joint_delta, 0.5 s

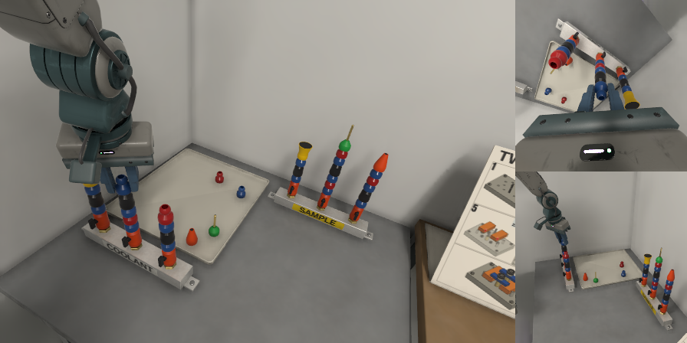R joints -12 9 5 137 8 20 -22, 421 120 1016, 22 13 -97, -52 86 0, 24. Torso joints 580. Base. Camera 133 -151 1335, 79 14 -60, 27 -95 14

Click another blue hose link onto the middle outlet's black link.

R504510503506505482494476 B500500500
